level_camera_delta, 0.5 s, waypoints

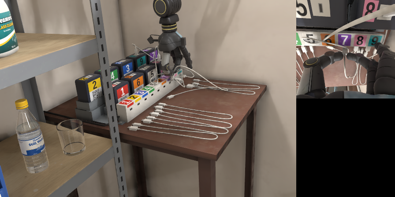R 70 397 1246, 3 100 6, 53 -7 84, 8, tips 0 -19 159, 30 94 176, 0 12 161, -30 94 177. Base. Camera 484, -3 37 93, 100 9 0

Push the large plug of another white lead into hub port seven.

R522500484528496530492t500511493i500500501m500484490r500500500 B500500500
